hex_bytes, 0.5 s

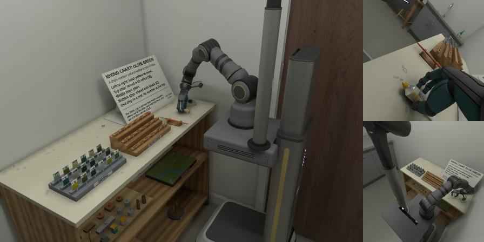R -13 718 1510, 0 100 0, -50 0 -87, 23, tips 10 19 104, 23 53 105, 4 56 105. Base. Camera 1535, -1 46 89, 100 3 0

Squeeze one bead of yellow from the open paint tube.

80080080080080080079E81976E80B7EA8A381480489980B800800800
